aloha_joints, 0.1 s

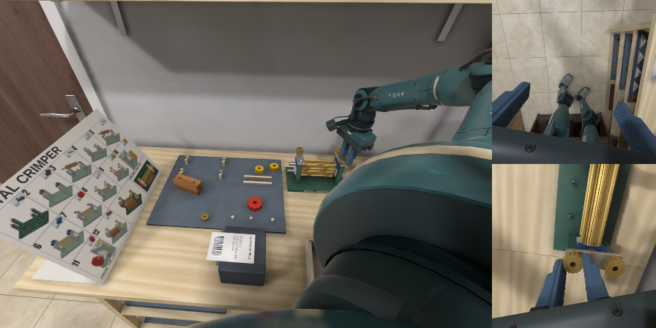R joints -1 101 -36 72 -65 59 -94, 289 -679 128, 0 0 -100, 91 -42 0, 22. L joints 101 77 -87 122 -81 100 -105, 360 329 298, 0 0 -100, 49 -87 0, 110. Torso joints 509. Base. Head -42 41. Camera 92 -56 595, 56 -51 -66, -67 -74 0
[1.754, 1.339, -1.518, 2.121, -1.414, 1.743, -1.835, 1.00, -0.018, 1.762, -0.634, 1.251, -1.131, 1.037, -1.641, 0.20, 0.509, 0.000, 0.000, 0.000, -0.733, 0.715]

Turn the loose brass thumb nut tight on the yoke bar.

[1.754, 1.336, -1.518, 2.120, -1.414, 1.743, -1.834, 1.00, -0.068, 1.771, -0.604, 1.248, -1.110, 1.026, -1.159, 0.00, 0.509, 0.000, 0.000, 0.000, -0.733, 0.715]
